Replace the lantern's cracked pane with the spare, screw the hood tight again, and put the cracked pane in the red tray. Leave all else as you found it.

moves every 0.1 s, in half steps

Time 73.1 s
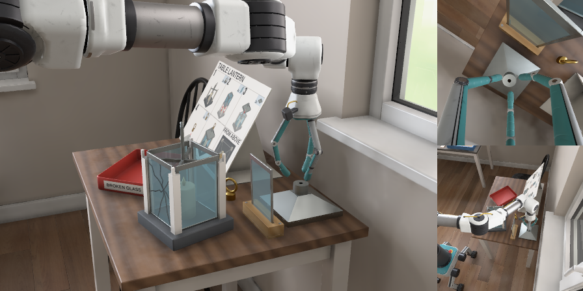C520 R548624544500600500458500591047t500471699i526515699m475515699e512528461

R433380473500536500500m497500501
R420384471500542500500t500499501
R412392465500546500500
R409404463501548502500
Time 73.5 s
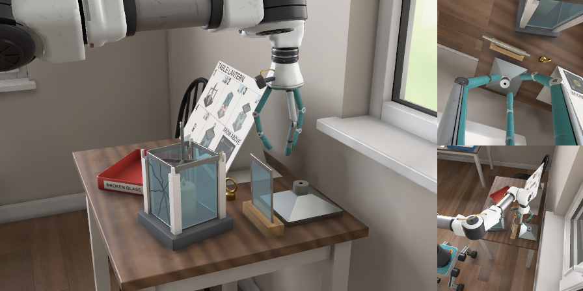C520 R536605540501600500481500598049t500469700i527516699m473516700e518515451

R407414464499548503500
R407422464499548503500
R407428464499548503500
R405432465501548502500e506478467
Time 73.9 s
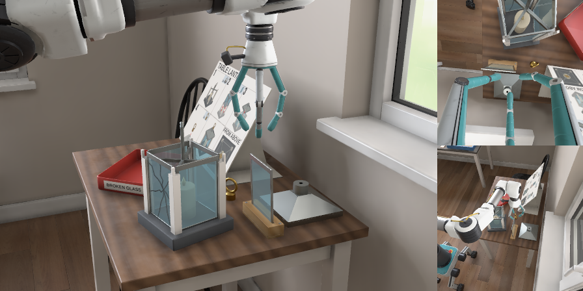C520 R521593534501600500508500600049t500469700i527516699m473516700e520506443

R405436463501548502500e505484475
R403442463499548503500e504486478
R402448461499548503500
R398452461499548503500
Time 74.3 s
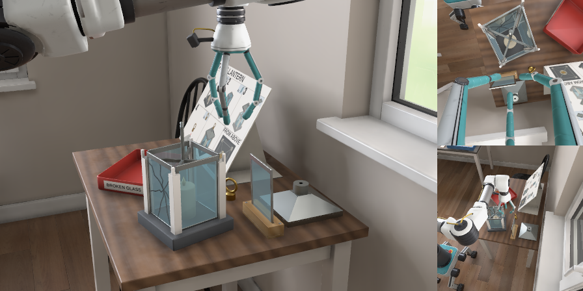C520 R505584529500600500535500594049t500469700i527516699m473516700e521502438

R393456460500548500500
R388462457500548500500
R382474457500548500500
R379494456499548503500
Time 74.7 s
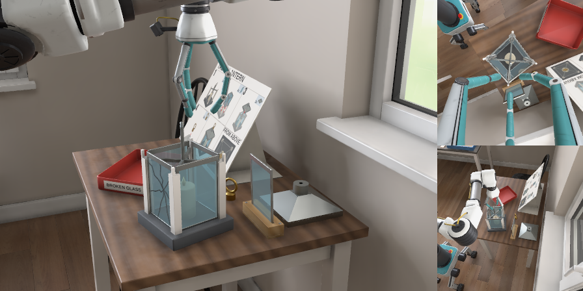C520 R487578522501600501559499581049t500469700i527516699m473516700e521500436

R381518455499546503500
R398548461499542503500
R419576469499536503500
R447590479501530502500
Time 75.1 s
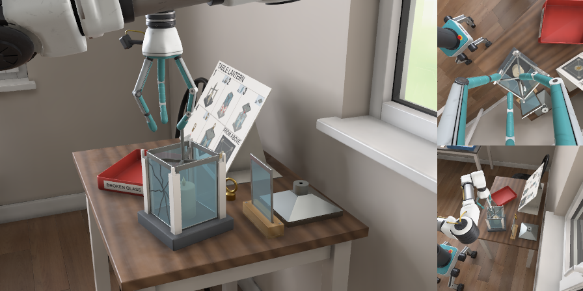C520 R470587516500600500576500565049t500469700i527516699m473516700e520502439

R469590487501524502500
R485568492
R492546494
R497524497
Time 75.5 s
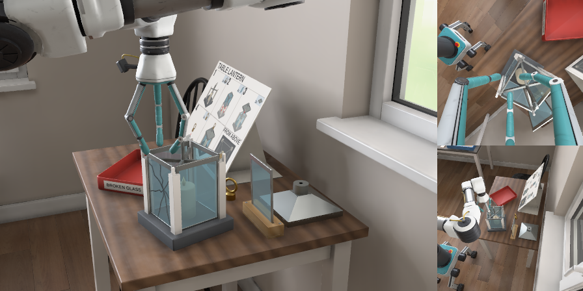C520 R468598515500600500581500558049t500469700i527516699m473516700e520504442

R499512496
hold
hold
hold
R497516499t500503500i498499501m503499500
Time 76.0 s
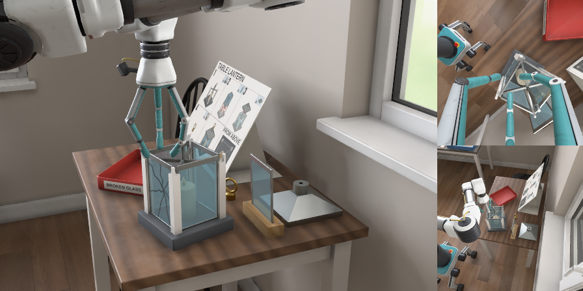C520 R468600515500600500581500558049t500469700i527516699m473516700e520504442

R498532501t500509500i494496501m508496500
R498538501t500512500i490494500m511494500
R499530498t500503499i497498499m503498499
R497518499t500507498i491495497m508495497
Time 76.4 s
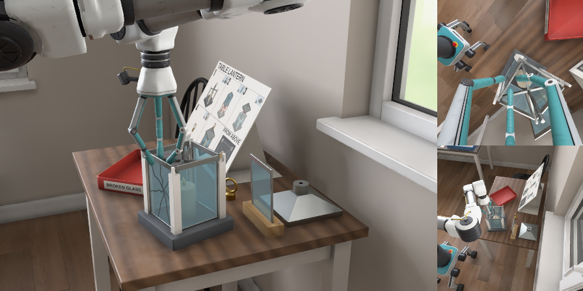C520 R468605516500600500581501558029t500479699i519511699m482511699e519506444

R497510497t500503500i497498500m503498500
Rt500504500i496498500m504498500
R499500498t500505499i494497499m506496499
Rt500499501i500500501m499500501
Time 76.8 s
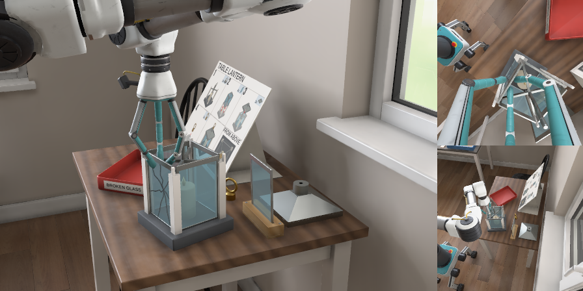C520 R468607516500600500581500558017t500485698i513508698m487507698e519506444

hold
Rt500497501
hold
Rt500506500i496497500m505498500
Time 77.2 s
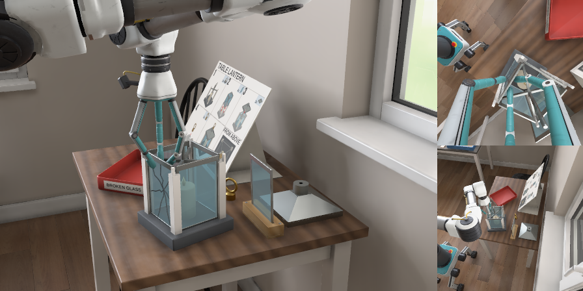C520 R468607516500600500581500558022t500482700i515509700m485508700e519506444

Rt500505500m505498500
Rt500505500i495497500m505497500
Rt500506500i495498500m504497500
Ri495498500m504497500
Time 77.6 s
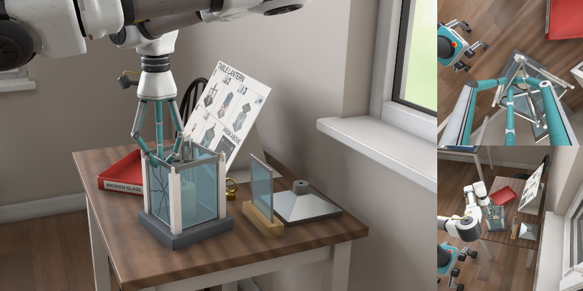C520 R468607516500600500581500558010t500488700i510505700m490506700e519506444

Rt500502500i495497500m505497500
Rt500500499i500499499m505497499
Rm506496499
Rt500509497i493495497m505496497
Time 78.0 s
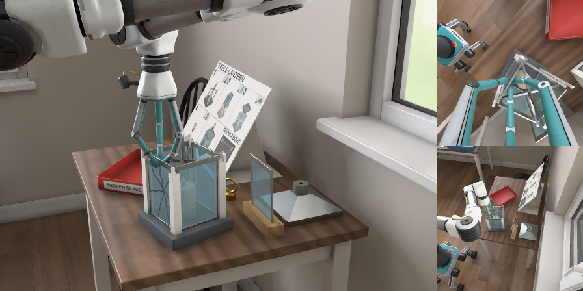C520 R468607516500600500581500558004t500489700i507505699m495504700e519506444

Rt500514496i486491495m512492494
Rt500517494i481489492m517490491
Ri483489492m517489491
R497484497
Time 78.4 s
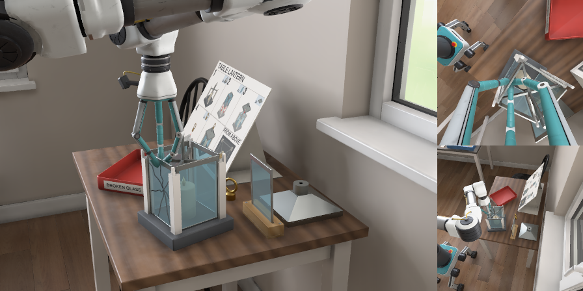C520 R468607516500600500581500558000t500492699i504504699m496504699e519506444

R497458497t500514495e503498489
R499430496m516489492
R499410496
R499398496
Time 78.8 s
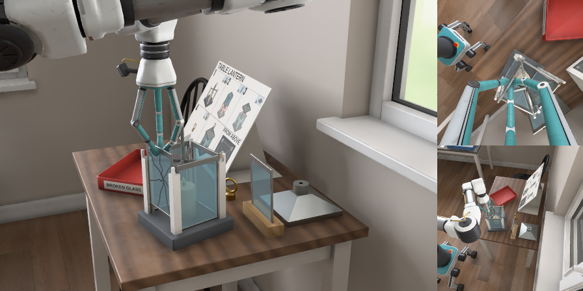C520 R468598516500600500581500558000t500492699i504504699m496504699e520505442

R497394499
R497392499
R499392498
R499394496
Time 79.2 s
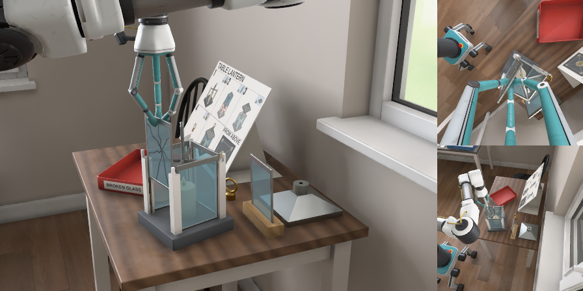C520 R468581516500600500581500558000t500492699i504504699m496504699e520503440

R499398496
R494408502
R487424510499498498500
R474440531499496498500
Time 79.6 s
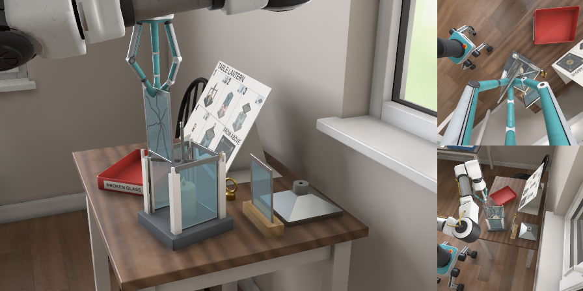C520 R467566516500600500581500559000t500492699i504504699m496504699e520505442

R457452557501492497500
R445462586504488499500
R439474607506486498500e432608645
R441486619505484496500m515488493e421586638
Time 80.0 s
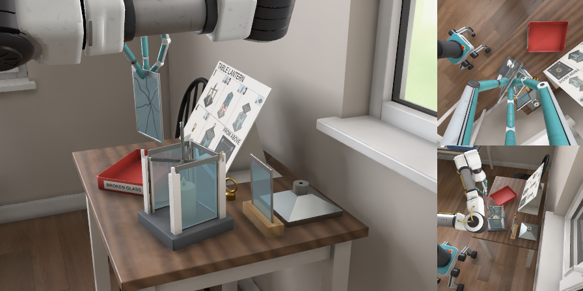C520 R461560526500600502578499562000t500492699i504504699m496504699e513520461

R444498624507480496500e420556619
R451508626509478495500e426526598
R458518626509476495500e434506579
R466530626508476493500e441488566
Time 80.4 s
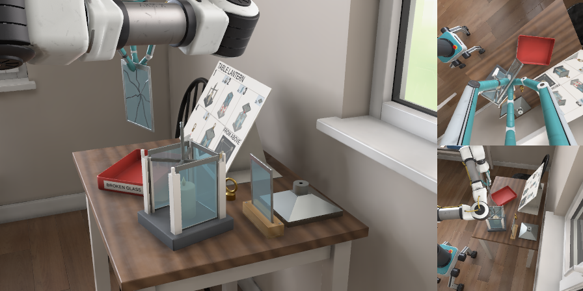C520 R452561550501600505570496572000t500492699i504504699m495504699e500527480

R473538628510476493500e443486560
R480546625510476493500e440500556
R487554626513474494500e441508552
R492562622511474495500e438516549
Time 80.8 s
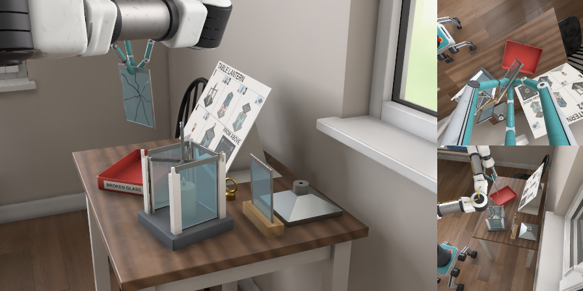C520 R448568572504600509559491580000t500492699i504504699m495504699e489526490

R497568618511476495500
R502574615510478493500
R508578613510478493500
R514584607510478493500
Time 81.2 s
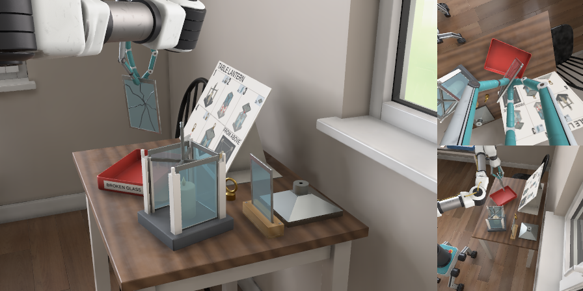C520 R447580592505599513547486587000t500492699i504504699m495504699e477529498

R519590603509480495500
R522590590509484495500
R523584573507488496500
R520568550507492496500
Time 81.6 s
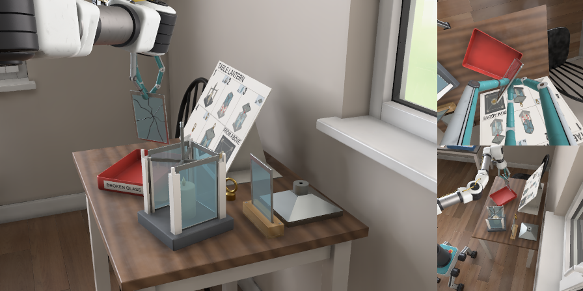C520 R450594608506598517538482591000t500492699i504504699m495504700e463532505

R515548527
R509530510
R504516501
hold
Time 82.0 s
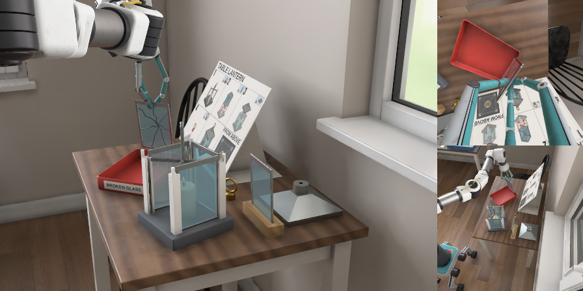C520 R452601612507598519536480591000t500492699i504504699m495504700e458534506

Rt499515494i484488491m515489492
hold
hold
R500516494503496497500
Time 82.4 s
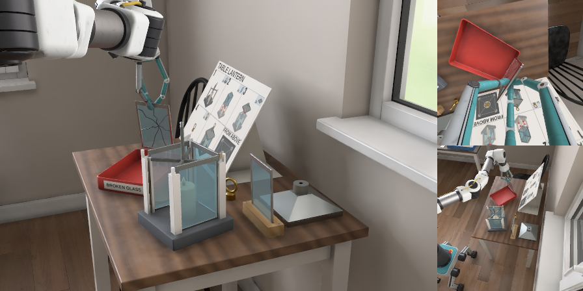C520 R452602613507598519536480591000t500492699i504504699m495504699e458534506

R498534492503492497500
R500550492505490496500t499515494i485488492m514490493
R498552494
R498542494t499515495
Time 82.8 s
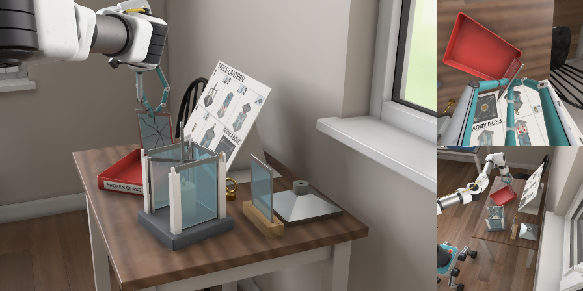C520 R452609613508597521532477592000t500492699i504504699m495504699e460538505

R496530495502498499500t499515494m515489492
R496514495t499515494
R498506494t499515494
Rt499515494m514490493
